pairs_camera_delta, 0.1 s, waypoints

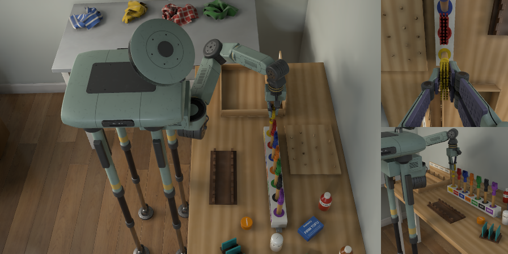R 361 -68 1937, 8 63 77, -100 2 8, 13. Base. Camera 1680, -7 -63 -77

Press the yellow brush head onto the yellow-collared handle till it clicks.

position x=-1 y=+2 z=+1 rotation rx=+0.0 ry=+0.1 rz=+0.4 grip=-6 | base forward=+0 left=+0 turn_left=+0.0
